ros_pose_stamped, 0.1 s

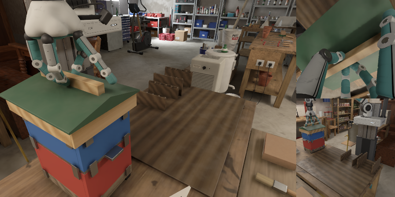R 491 -479 323, 0 4 -100, -9 -100 -4, 14, tips 0 -16 146, 100 -33 140, 8 12 145, -9 12 146, -89 -29 145. Base. Camera 814 -729 467, -40 79 -47, 89 45 1
pose: {position: {x: 0.4908, y: -0.4792, z: 0.3234}, orientation: {x: -0.999, y: 0.043, z: 0.001, w: 0.021}}
gripper: {position: 0.0139}
thumb: {thumb_x: 0.0000, thumb_y: -0.0155, thumb_z: 0.1465}
index: {index_x: 0.1000, index_y: -0.0326, index_z: 0.1399}
middle: {middle_x: 0.0081, middle_y: 0.0121, middle_z: 0.1452}
ring: {ring_x: -0.0086, ring_y: 0.0119, ring_z: 0.1457}
little: {little_x: -0.0890, little_y: -0.0287, little_z: 0.1448}
base: {forward: 0.0000, left: 0.0000, turn_left: 0.000}

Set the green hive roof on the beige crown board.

pose: {position: {x: 0.4908, y: -0.4785, z: 0.3157}, orientation: {x: -0.999, y: 0.043, z: 0.000, w: 0.021}}
gripper: {position: 0.0001}
thumb: {thumb_x: 0.0000, thumb_y: 0.0105, thumb_z: 0.1285}
index: {index_x: 0.0999, index_y: -0.0327, index_z: 0.1403}
middle: {middle_x: 0.0070, middle_y: -0.0069, middle_z: 0.1352}
ring: {ring_x: -0.0065, ring_y: -0.0090, ring_z: 0.1337}
little: {little_x: -0.0891, little_y: -0.0286, little_z: 0.1447}
base: {forward: -0.0001, left: 0.0002, turn_left: 0.000}
